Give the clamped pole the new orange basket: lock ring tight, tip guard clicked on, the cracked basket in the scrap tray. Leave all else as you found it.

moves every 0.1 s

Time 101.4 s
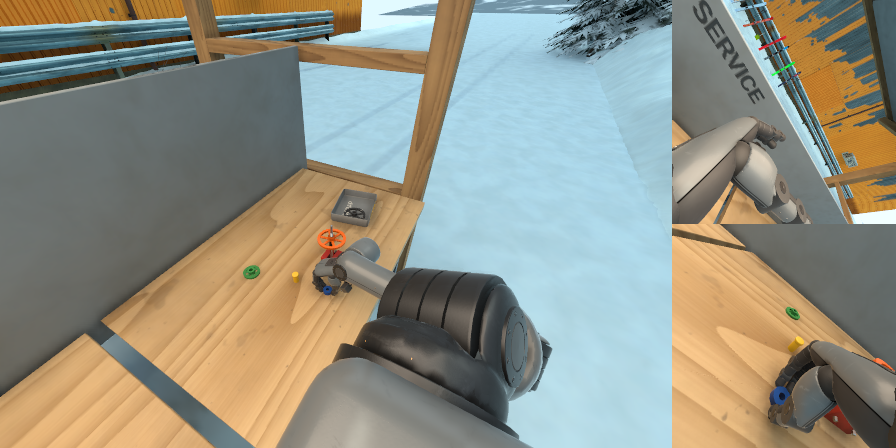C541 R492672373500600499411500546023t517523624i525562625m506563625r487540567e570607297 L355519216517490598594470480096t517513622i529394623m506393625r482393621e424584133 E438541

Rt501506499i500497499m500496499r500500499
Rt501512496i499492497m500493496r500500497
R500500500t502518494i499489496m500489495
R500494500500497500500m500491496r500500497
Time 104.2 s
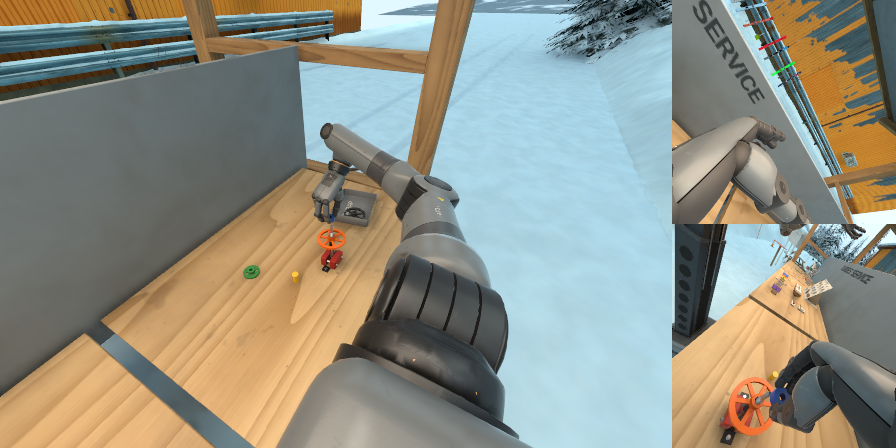C541 R495626407500600500436500423020t516524624i525560625m506561625r486543556e543572348 L355519216517490598594470480096t517513622i529394623m506393625r482393621e424584133 E438541

R504504491
R502504493
R501504497
R500506499
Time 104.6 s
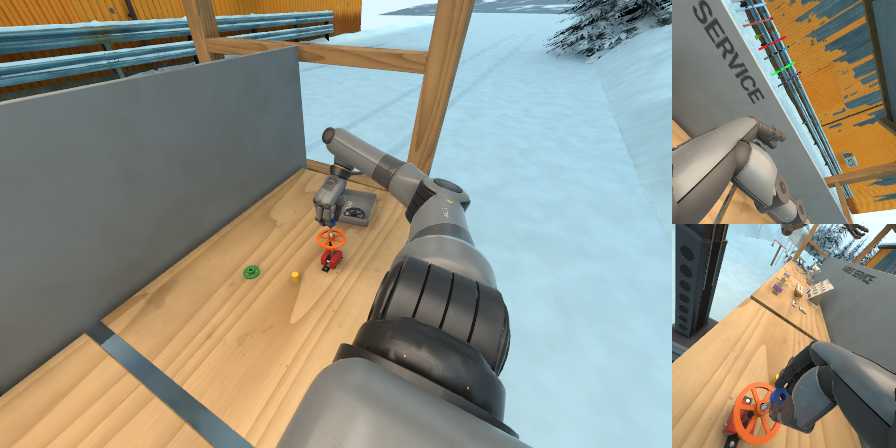C541 R496628404500600500436500423019t517524623i525560625m506560625r486543557e546572347 L355519216517490598594471480096t517513622i529394623m506393625r482393621e424584133 E438541

R500508500
R500506500
hold
R500500500501500500500
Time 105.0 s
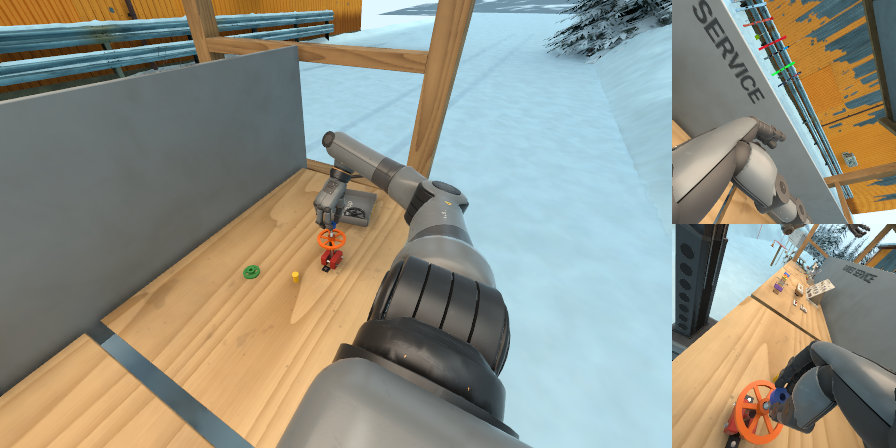C541 R496631404500600500436500423019t517524623i525560625m506560625r486543557e546573346 L355519216517490598594470480096t517513622i529394623m506393625r482393621e424584132 E438541

R500500500
hold
R500503500
R500507500
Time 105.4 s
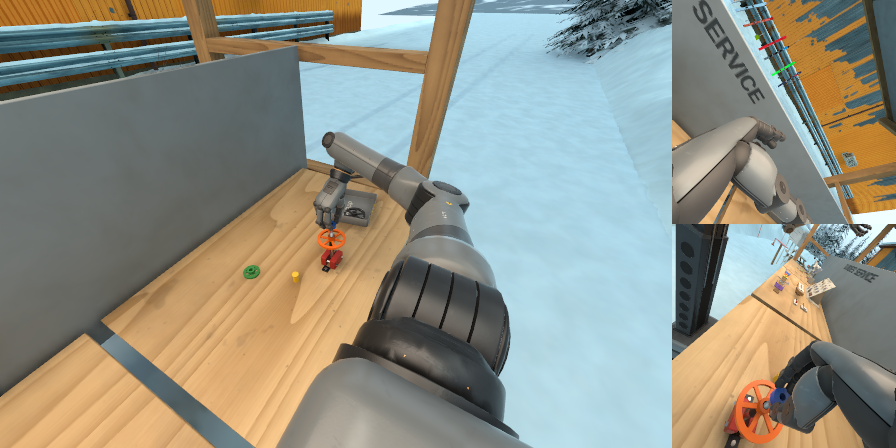C541 R496631404500600501436501423019t517524623i525560625m506560625r486543557e546573346 L355519216517490598594470480096t517513622i529394623m506393625r482393621e424584133 E438541

R500513500
R500517500
R500516500
R500511500
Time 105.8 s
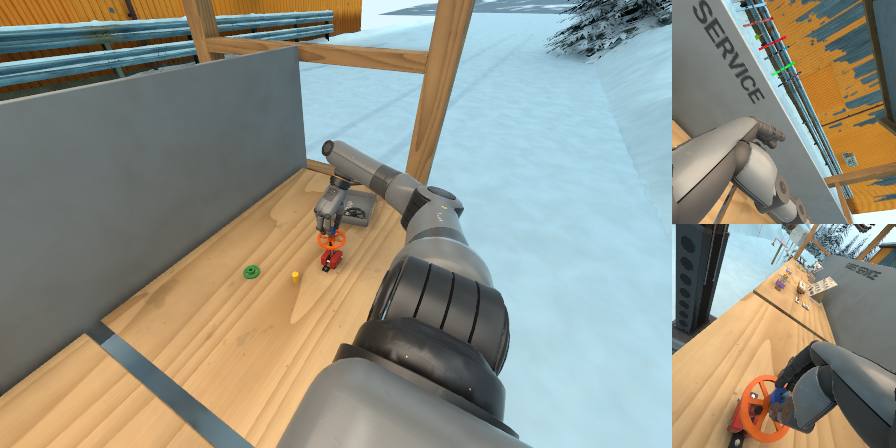C541 R496637404500600500436500423019t517524623i525560625m506560625r486543557e544576346 L355519216517490598594470480096t517513622i529394623m506393625r482393621e424584133 E438541

R500507499t503524493i499489496
R500503500t503523494r500500499
R501500500
hold
